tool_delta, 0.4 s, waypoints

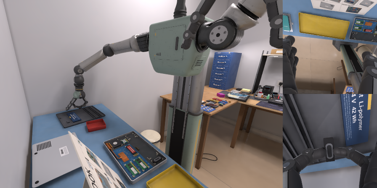R -505 434 1018, -7 100 -4, -82 -8 -57, 12, tips 0 -16 129, 23 94 136, 0 13 131, -23 89 140. L 149 -32 256, 0 100 0, -64 0 77, 126, tips 0 76 145, 23 -74 147, 0 -74 147, -23 -74 147. Base. Camera 482, 1 28 96, 100 -3 0

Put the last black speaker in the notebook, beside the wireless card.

R614463480501503461488t500502499i500500500m500496498r500503497 L500500500 B500500500
